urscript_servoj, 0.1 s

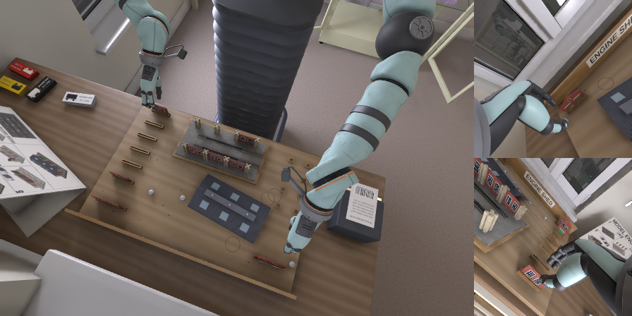R joints 29 57 -72 110 19 -66 105, 391 -236 93, 7 0 -100, 100 0 7, 23, tips 13 22 105, 18 57 106, 4 57 105. L joints 61 29 -66 35 70 -40 37, 661 252 148, 0 0 -100, -100 0 0, 20, tips 13 -17 104, 13 -62 106, 6 -36 62. Torso joints 385. Base. Camera 770 132 758, -39 -9 -92, -33 94 4
servoj([0.5109, 1.0013, -1.2577, 1.9264, 0.3314, -1.1467, 1.8396]) # right
rq_move(184) # right
set_thumb([0.013, 0.022, 0.105]) # right
set_index([0.018, 0.057, 0.106]) # right
set_middle([0.004, 0.057, 0.105]) # right
servoj([1.0623, 0.5059, -1.1579, 0.6069, 1.2269, -0.6976, 0.6447]) # left
rq_move(191) # left
set_thumb([0.013, -0.017, 0.104]) # left
set_index([0.013, -0.062, 0.106]) # left
set_middle([0.006, -0.036, 0.062]) # left
set_torso([0.385])
set_base([0.000, 0.000, 0.0000])

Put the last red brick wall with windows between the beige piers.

servoj([0.4970, 0.9797, -1.2616, 1.8839, 0.2987, -1.1197, 1.8383]) # right
rq_move(185) # right
set_thumb([0.013, 0.022, 0.104]) # right
rq_move(189) # left
set_thumb([0.013, -0.016, 0.104]) # left
set_middle([0.006, -0.037, 0.062]) # left
